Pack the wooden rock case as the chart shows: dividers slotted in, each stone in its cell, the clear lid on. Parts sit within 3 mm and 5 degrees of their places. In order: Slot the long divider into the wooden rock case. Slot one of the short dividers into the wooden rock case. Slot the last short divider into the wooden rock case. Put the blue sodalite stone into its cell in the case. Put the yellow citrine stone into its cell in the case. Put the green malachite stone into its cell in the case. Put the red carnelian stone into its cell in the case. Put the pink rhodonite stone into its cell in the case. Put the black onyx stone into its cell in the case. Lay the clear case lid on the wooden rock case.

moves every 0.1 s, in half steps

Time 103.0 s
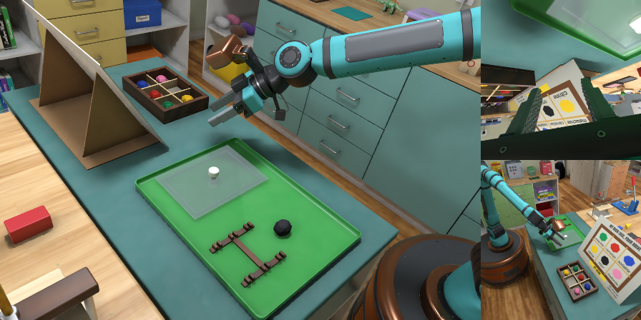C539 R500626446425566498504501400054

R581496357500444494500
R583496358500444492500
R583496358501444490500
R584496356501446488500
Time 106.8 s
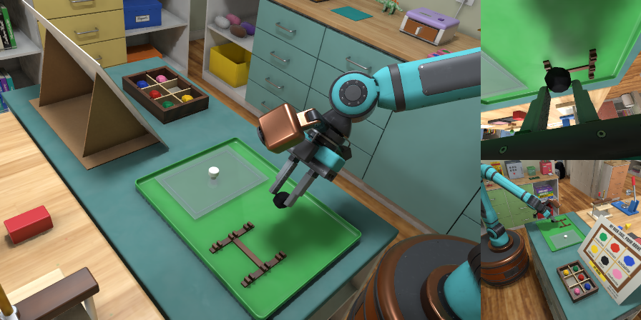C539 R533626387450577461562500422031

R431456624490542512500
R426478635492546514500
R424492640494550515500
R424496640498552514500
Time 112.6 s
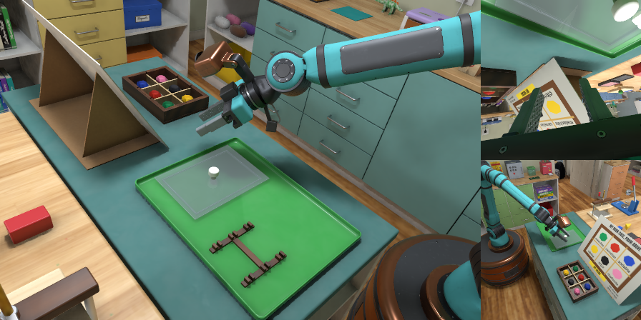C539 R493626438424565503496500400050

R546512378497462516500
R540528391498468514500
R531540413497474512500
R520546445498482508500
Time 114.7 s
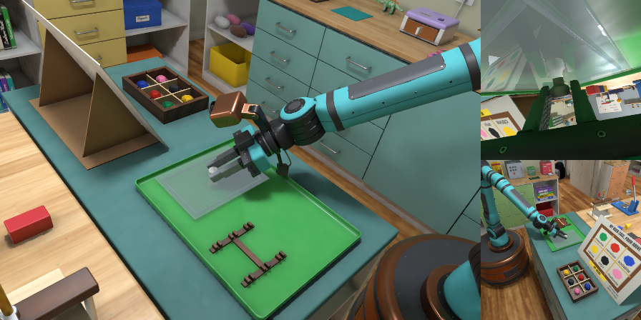C539 R501642416420557483521500402027

R501498498500500500473
R501494498
R501480498
R502458499
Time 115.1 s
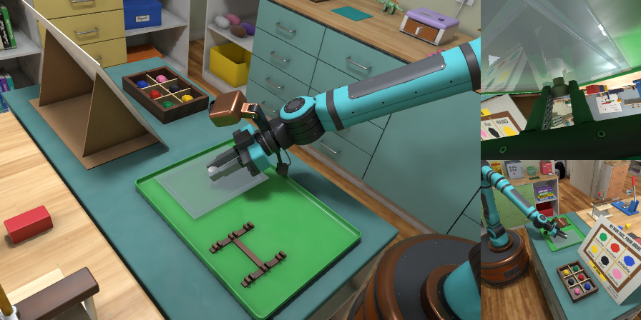C539 R500641415420557483520500402023

R502424499502502501500
R502398501502506501500
R501386502501514498500
R500390506501520498500
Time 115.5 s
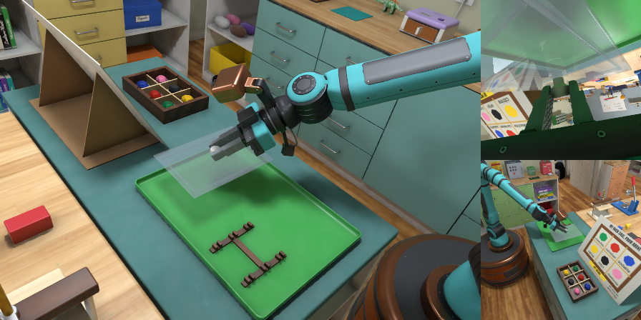C539 R500625416420558487516500401023

R497398512501522498500
R494404515501524496500
R491408524499526496500
R485410537499530496500
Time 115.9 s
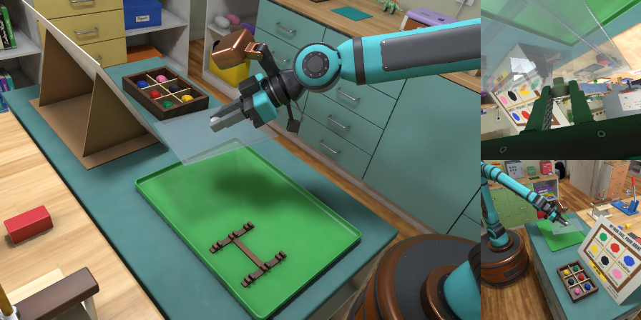C539 R499610418420560497503500400023

R476416562499534496500
R463424585500540494500
R451446611498548493500
R444468629497554495500
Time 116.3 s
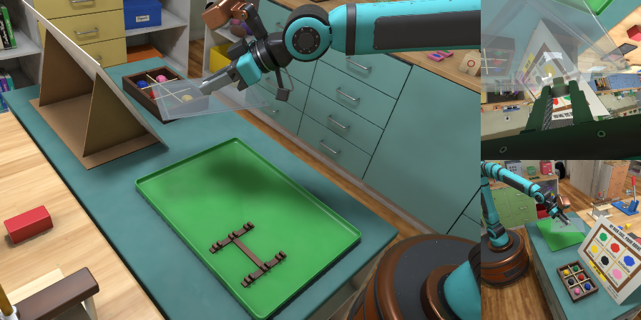C539 R492597435425564517477499403023

R440488641499558498500
R439494645501560498500
R439496645500560500500
R440498643500560500500
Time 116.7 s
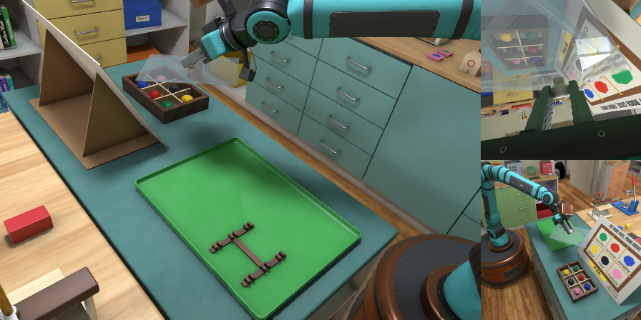C539 R483596457435565538448498415023

R438498640501558502500
R440500641505558504500
R441510637507556506500
R443528631507554506500
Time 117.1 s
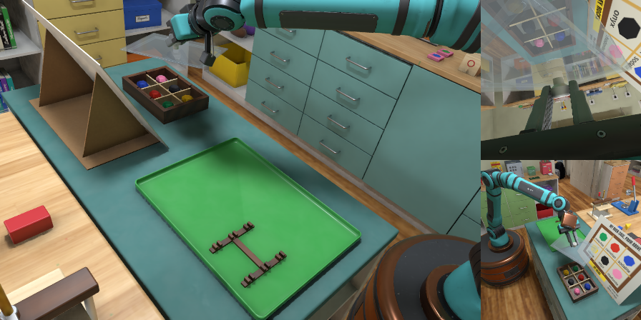C539 R471597485453563561420497441023

R450560615507552506500
R460592595507548504500
R473618565509544505500
R484626541510538503500
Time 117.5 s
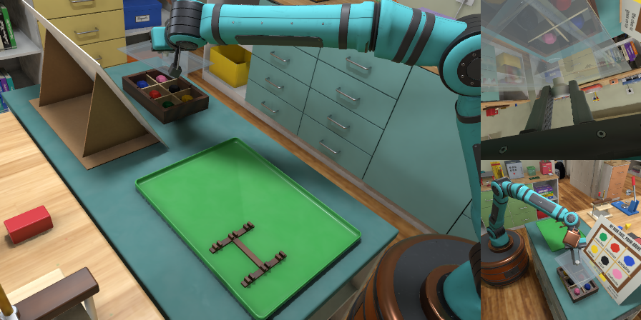C539 R464613501470559575406496466023

R492614521508530502500
R498594508504522501500
R501564502502514501500
R502542499
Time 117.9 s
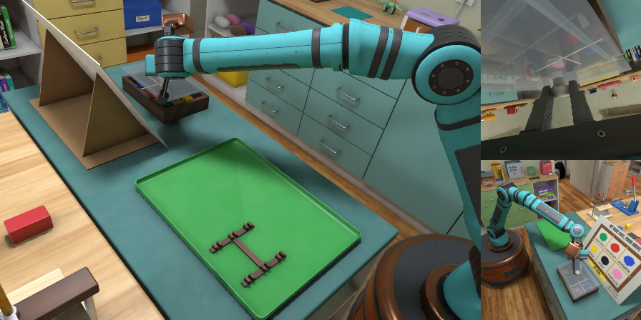C539 R464629503480557580402496478023

R502520499
hold
hold
hold
R502498499
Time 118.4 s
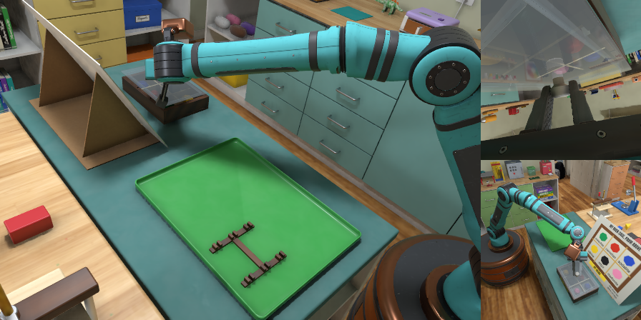C539 R464631503481557580402497479023

R502502499
R502506499498500499500
R504506499
R506502500
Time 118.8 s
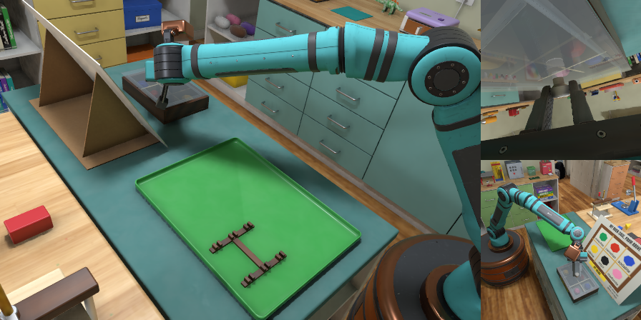C539 R464633503481558579402497479023

R509500498
R511498499
R509498498
R506498500
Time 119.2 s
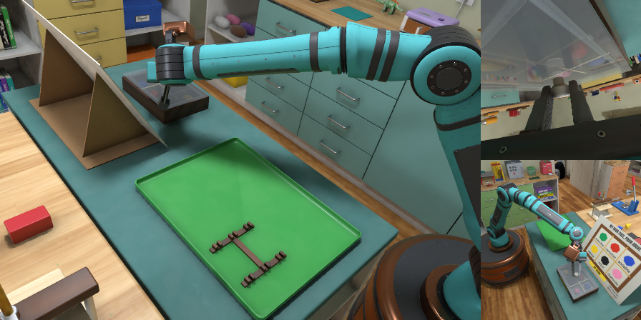C539 R465633503481558579402496479023

R502500499501500498500
R500502500501500496500
R500504500501500496500
R500502500501500496500
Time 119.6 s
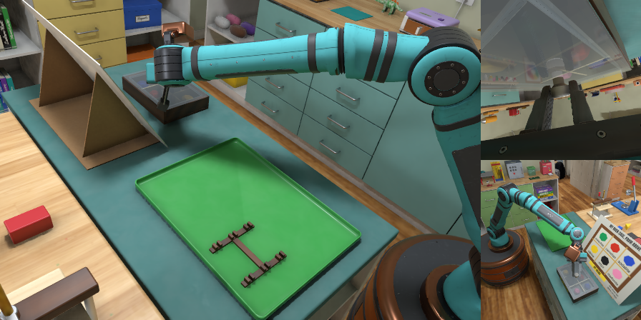C539 R464634503482558579402499479023

hold
hold
R502498499
R502498499500502500522
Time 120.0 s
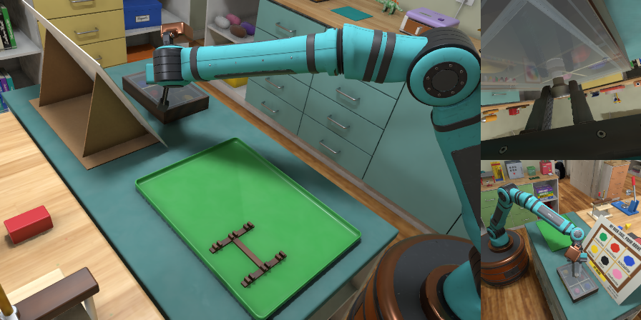C539 R464634503482558580402500479026

hold
hold
hold
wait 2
R502478499
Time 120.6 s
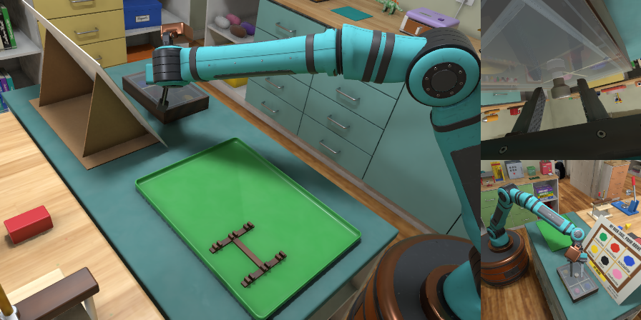C539 R464634503483558580402500479045

R502458499
R507426492
R512404481
R524394461
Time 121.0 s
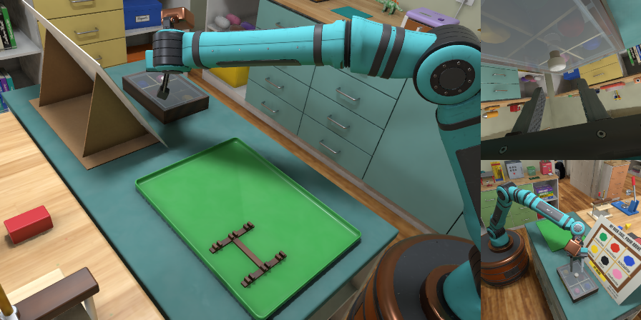C539 R465622501483558580402500480045

R533396445
R540406433
R542416427
R539434438
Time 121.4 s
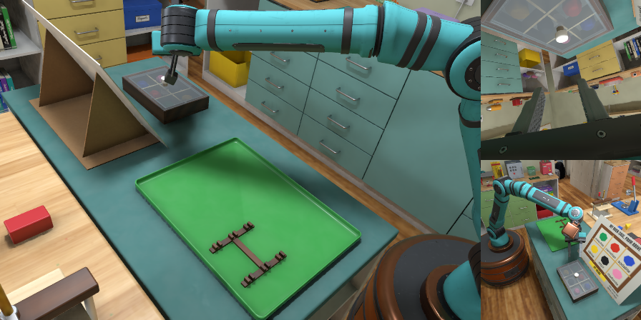C539 R472606490483558580402500479045

R529452452
R518472474500500500500
hold
hold
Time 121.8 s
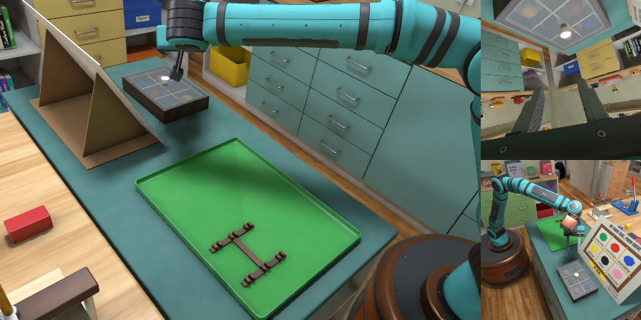C539 R474602485483558580402500479045

hold
hold
hold
hold
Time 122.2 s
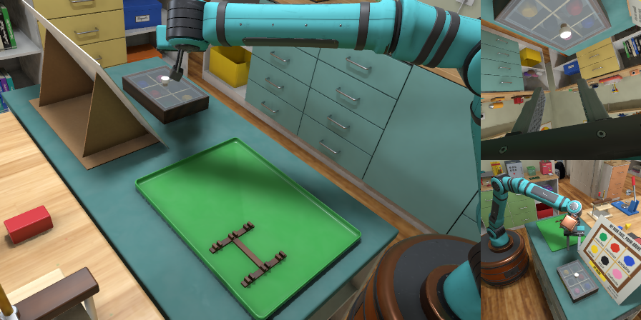C539 R474602485483558580402500479045

hold
hold
hold
hold
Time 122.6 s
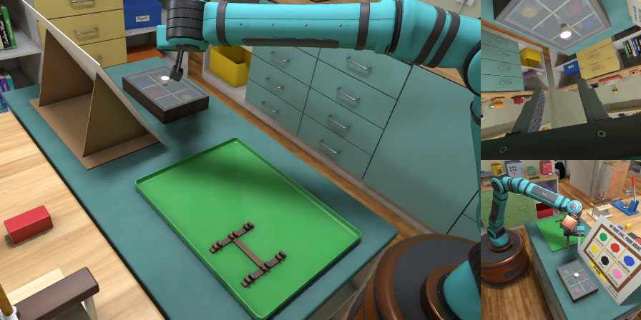C539 R474602485483558580402500479045

done
